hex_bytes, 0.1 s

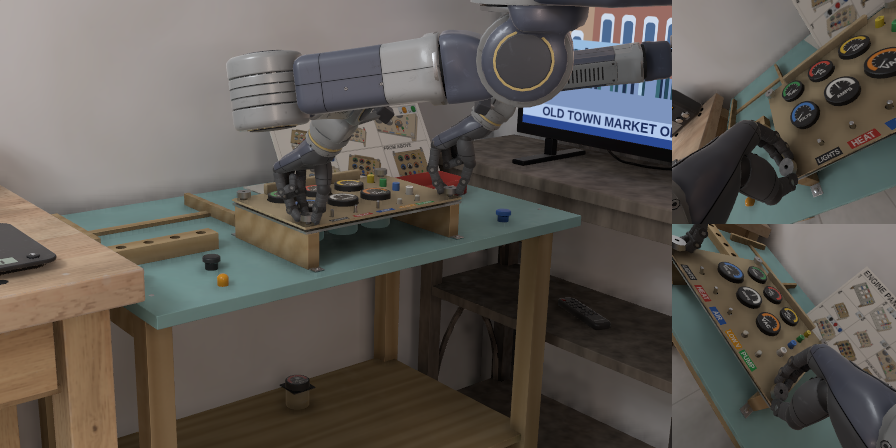R 213 408 1685, 0 100 0, -87 0 49, 17, tips 14 29 124, 23 62 126, 7 61 126, -10 40 57, -21 41 52. L -42 409 1492, 0 100 -1, 67 0 -74, 17, tips 16 -30 124, 24 -62 125, 6 -62 125, -10 -42 57, -22 -41 51. Base. Camera 500, 0 27 96, 100 -1 0

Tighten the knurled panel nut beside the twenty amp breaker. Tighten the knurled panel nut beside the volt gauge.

7FF7FF7F77F98009F5F9A8008008008008008008008008008008008007FB80B7F47FC8048017FA7E89DEFB2800800800800800800800800800800800800800800800800800800
